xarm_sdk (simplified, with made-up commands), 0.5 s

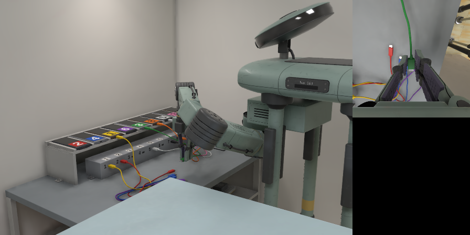R 484 116 83, 0 0 -100, -99 -14 0, 15. Base. Camera -461 1153 570, 67 -70 -23, -73 -69 -2
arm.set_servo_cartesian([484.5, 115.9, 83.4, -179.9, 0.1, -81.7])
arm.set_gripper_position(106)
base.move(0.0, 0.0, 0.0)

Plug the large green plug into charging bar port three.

arm.set_servo_cartesian([526.3, 132.6, 97.3, -179.9, 0.2, -103.8])
arm.set_gripper_position(0)
base.move(0.1, 0.0, 0.0)
